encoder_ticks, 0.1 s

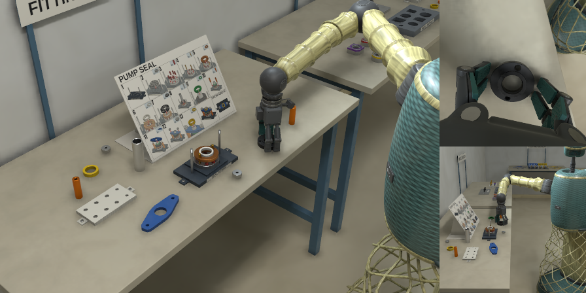R joints 109 86 60 135 83 82 40, 482 -407 15, 1 -1 -100, -15 99 -1, 90. Torso joints 619. Base. Camera 632 1157 1112, 1 -81 -58, -100 -1 0
3289,3026,2734,3580,2989,2976,2508,90,619,0,0,2048

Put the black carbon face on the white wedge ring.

3290,3027,2734,3580,2990,2976,2507,70,619,0,0,2048
